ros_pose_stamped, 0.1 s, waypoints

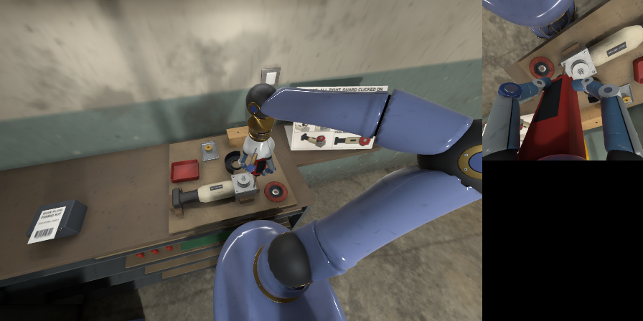R 341 -8 213, 0 -3 -100, 88 48 -1, 38, tips 0 -29 145, 19 13 144, -26 15 146. Base. Head -14 52. Camera 11 132 694, 60 -15 -78, -25 -97 0
pose: {position: {x: 0.3415, y: -0.0076, z: 0.2127}, orientation: {x: 0.508, y: 0.861, z: -0.011, w: 0.009}}
gripper: {position: 0.0384}
thumb: {thumb_x: 0.0000, thumb_y: -0.0287, thumb_z: 0.1454}
index: {index_x: 0.0193, index_y: 0.0126, index_z: 0.1436}
middle: {middle_x: -0.0258, middle_y: 0.0150, middle_z: 0.1457}
base: {forward: 0.0000, left: 0.0000, turn_left: 0.000}
head: {pan: -0.250, tilt: 0.901}

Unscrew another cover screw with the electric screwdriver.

pose: {position: {x: 0.3411, y: -0.0076, z: 0.2087}, orientation: {x: 0.507, y: 0.862, z: -0.010, w: 0.006}}
gripper: {position: 0.0245}
thumb: {thumb_x: 0.0000, thumb_y: 0.0034, thumb_z: 0.1283}
index: {index_x: -0.0143, index_y: -0.0080, index_z: 0.1184}
middle: {middle_x: 0.0134, middle_y: -0.0089, middle_z: 0.1179}
base: {forward: 0.0001, left: -0.0001, turn_left: 0.000}
head: {pan: -0.252, tilt: 0.900}
